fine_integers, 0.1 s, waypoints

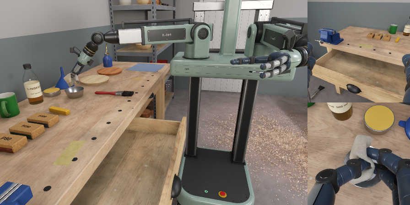R 304 -792 999, 24 -59 -77, -93 -37 0, 0, tips 0 8 140, 12 16 145, -12 16 146. L 577 12 1147, 40 -91 -11, -91 -40 -5, 126, tips 0 75 145, 12 -74 147, -12 -74 147. Camera 1222 -106 1292, -89 -24 -39, -25 97 -2
30413,-79218,99885,21883,-14807,7949,0,0,786,14049,1151,1629,14506,-1151,1561,14628,57719,1187,114729,15884,-10895,14767,12610,0,7516,14543,1151,-7410,14652,-1152,-7410,14652

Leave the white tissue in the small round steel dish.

30115,-79791,99710,21855,-14811,7950,0,0,2395,12860,1152,-42,13777,-1151,-430,13754,57769,1221,114707,15883,-10887,14768,12610,0,7516,14543,1152,-7410,14652,-1152,-7410,14652
